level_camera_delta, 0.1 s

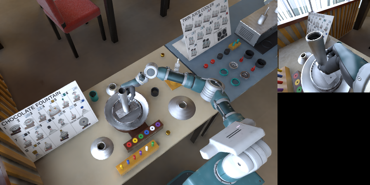R -105 1034 560, -20 72 -66, -95 2 32, 20, tips 18 22 124, 15 69 125, 6 45 62, -10 43 56, -22 42 51. Base. Camera 1222, -3 86 51, 100 3 0

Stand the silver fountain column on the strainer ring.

R503503500500509499485t501538485i506462483m500500500r500500500l500500500 B500500500
